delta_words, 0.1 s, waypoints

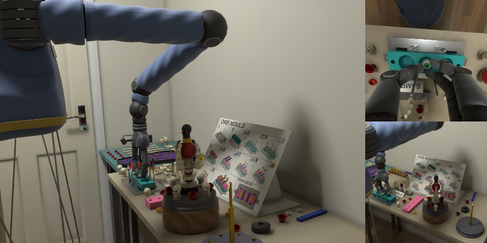R -191 445 1570, -1 100 0, -39 -1 92, 7, tips 0 -17 176, 15 18 178, -15 8 177. Base. Camera 505, -1 15 99, 100 5 0

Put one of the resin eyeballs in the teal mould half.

R down 1 tipaway 0 open 1t500498500i500501500m500499501 B500500500
